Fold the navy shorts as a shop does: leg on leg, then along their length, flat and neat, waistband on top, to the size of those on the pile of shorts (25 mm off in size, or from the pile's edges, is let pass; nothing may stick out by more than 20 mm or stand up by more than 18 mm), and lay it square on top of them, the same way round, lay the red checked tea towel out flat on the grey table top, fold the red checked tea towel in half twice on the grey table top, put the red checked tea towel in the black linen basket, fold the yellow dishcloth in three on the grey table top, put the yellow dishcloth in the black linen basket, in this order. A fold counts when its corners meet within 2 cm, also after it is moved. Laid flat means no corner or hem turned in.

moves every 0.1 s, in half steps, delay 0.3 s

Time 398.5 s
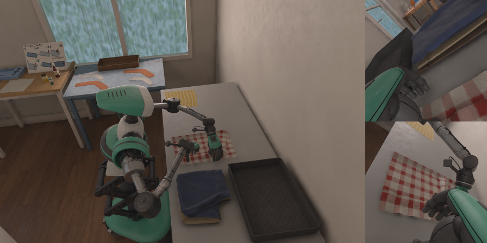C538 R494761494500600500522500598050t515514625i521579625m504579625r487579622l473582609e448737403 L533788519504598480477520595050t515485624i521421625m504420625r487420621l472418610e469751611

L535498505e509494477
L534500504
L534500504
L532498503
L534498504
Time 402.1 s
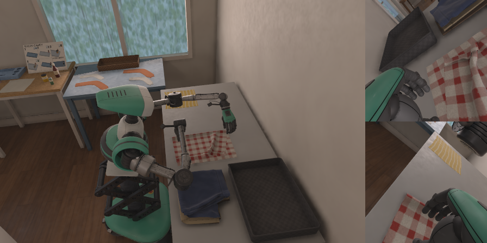C538 R476773553500600500492500600047t515516625i521577626m504577625r487578622l473580609e487753453 L557773567502600495477506597046t515484624i521423625m504423625r487422621l472420610e473736609

R488522555501496498500 L497522547504500501500
R491516540 L496518534
R496510519 L498510516502500501500
L499502504
hold
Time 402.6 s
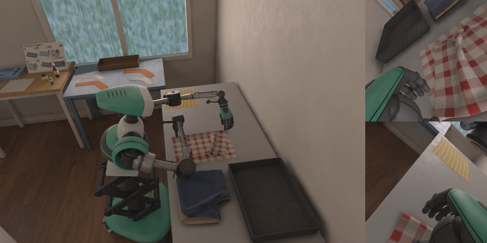C538 R473780570500600499488501599047t515516625i521577626m504577625r487578622l473580609e489754468 L556779581501600498477502597046t515484624i521423625m504423625r487422621l472420610e471738612

hold
R505494486 L497496490502502501500
R512488472497502500500 L495492477503504500500
R522484455497504500500 L490488459503504500500
R526484442497506500500 L487488449504506501500e501492498
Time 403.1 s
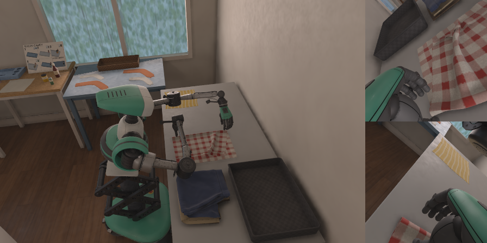C538 R472781571500600499488501599047t515516625i521577626m504577625r487578622l473580609e489755467 L555779583501600498477502597046t515484624i521423625m504423625r487422621l472420610e471738612

R529486438497508500500 L485490448506508502500e505490493
R531486436496508499500 L485490448506508502500e505492489
R532490437496506499500 L485494448504508501500e505496489
R532492437496506499500 L484494450504508501500
R532498437496508499500 L485500452503506502500
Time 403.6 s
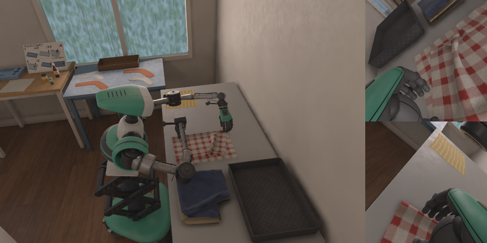C538 R478777560500600498492502600047t515516625i521577626m504577625r487578622l473580609e488753457 L553777573500600502482498598046t515484624i521423625m504423625r487422621l472420610e471737612

R535500437496508499500 L485500452503506500500
R535502437497508500500 L483502454503506500500
R534506438497508500500 L484504457502506501500
R534508438497506500500 L484506460502506501500
R534510438497506500500 L484510460503506500500
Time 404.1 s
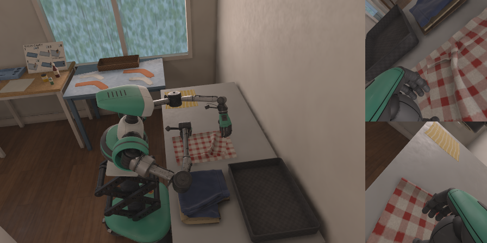C538 R488776541500600494500506600047t515516625i521577626m504577625r487578622l473580609e483752439 L549776558500600506489494599046t515484624i521423625m504423625r487422621l472420610e473736608

R535514439497508500500 L484512460503506500500
R534520441496508499500e470490459 L483516461503506500500
R530530450496508499500 L485528470503506500500
R524542463496510499500 L488538479503506500500
R512546479497506500500 L493542490502504501500
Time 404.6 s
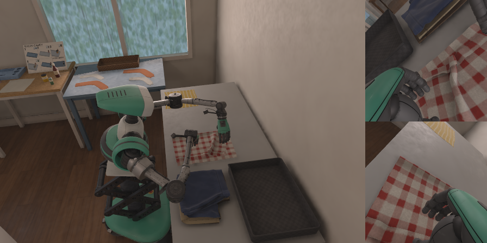C538 R498779524499600492506508599047t515516625i521577626m504577625r487578622l473580609e475751426 L545779547500600509494491599046t515484624i521423625m504423625r487422621l472420610e474738605

R505536493 L498534496
R501520498 L498520499
hold
L499498502
hold
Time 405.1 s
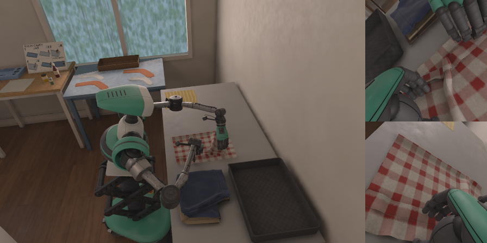C538 R502789517499599490511510599047t515516625i521577626m504577625r487578622l473580609e471752422 L543788543500599511498489599046t515484624i521423625m504423625r487422621l472420610e474742603

hold
R499500502 L500500500
R500502500
L500502500
R500502500
R498502499 L500502500
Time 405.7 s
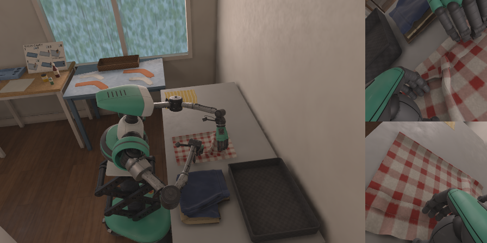C538 R502790517499599490511511599047t515516625i521577626m504577625r487578622l473580609e471753422 L543789543500599511498489599046t515484624i521423625m504423625r487422621l472420610e474742604

R498502499 L500502500
R500502500 L497504500
R500502500
R500502500 L500502500
R498502499 L500502500
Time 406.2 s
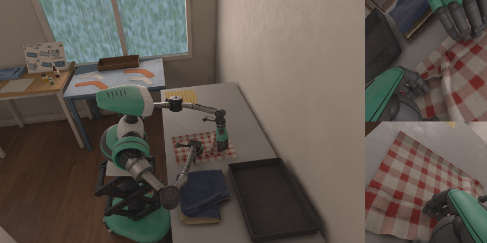C538 R502790517499599490511511599047t515516625i521577626m504577625r487578622l473580609e470753422 L543789543500599511498489599046t515484624i521423625m504423625r487422621l472420610e474742603

R498504499 L500504500
hold
R499502502 L499502502
R500502500 L499504502
R500502500
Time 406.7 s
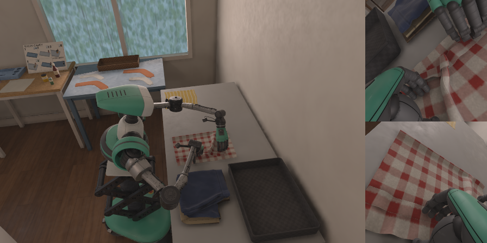C538 R502791517499599490511511599047t515516625i521577626m504577625r487578622l473580609e470753422 L543790543500599511498489599046t515484624i521423625m504423625r487422621l472420610e474743603

Li500500501
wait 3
R500502500
R500504500 Li500499500
R500506500
hold
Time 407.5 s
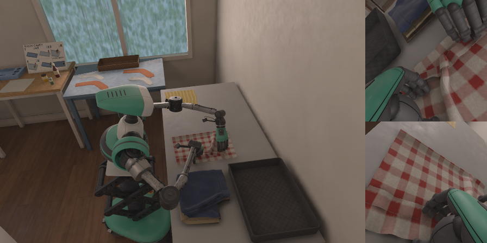C538 R502792517499599490511510599047t515516625i521577625m504577625r487578622l473580609e470753422 L543790543500599510498490599045t515484624i521423626m504423625r487422621l472420610e474743604

R500506497
R500508497 Li501499500
hold
Ri500501500
hold
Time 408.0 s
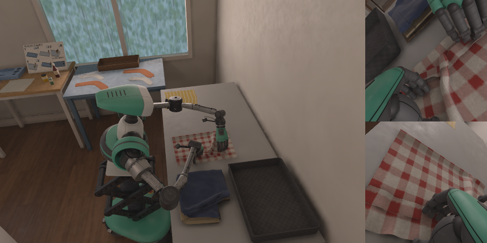C538 R502792517499600490511510599046t515516625i521577625m504577625r487578622l473580609e470753422 L543790544500599510498490599046t515484624i521423625m504423625r487422621l472420610e474743604

hold
L502502501i500499500
Rm499501501 L504502501502498501500
L510502500502496501500
L516502499502494501500
L517502500501492498500
Ri501501501 L519502501501492498500
Rm500501501 L519502501500492500500
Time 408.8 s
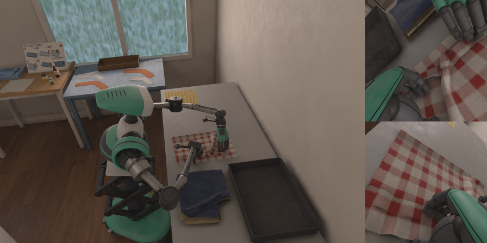C538 R502792517499600490511510599046t515516625i521577625m504577625r487578622l473580609e470753422 L544790543499599511495489599046t515484624i521423625m504423625r487422621l472420610e474743602

L519502501500492500500
L520502502501492498500
Rm500501500 L519502504501492498500i499499500
R500506500 L519502504503490500500
L519502504503490500500
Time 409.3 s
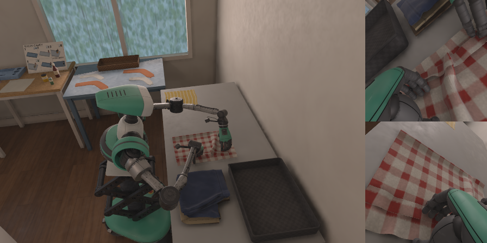C538 R502792517499600491511509599046t515516625i521577626m504577626r487578622l473580609e470753422 L549790544498599510488490599046t515484624i522423625m504423625r487422621l472420610e475742599

L519502504500490500500
L519502504500490500500
L519502504501490498500
L518502505501492498500
Ri500502500 L514502505500492500500
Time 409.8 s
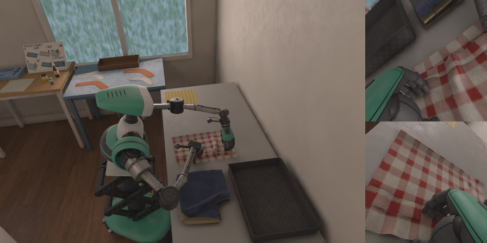C538 R502792517499600490511510599046t515516625i521577626m504577625r487578622l473580609e470753422 L553790545497599510480489597046t515484624i521422625m504423625r487422621l472420610e476741595

L512502504500494500500
Rm501501500 L510502502501496498500
hold
L502502501i500500501
R500508500m500501500
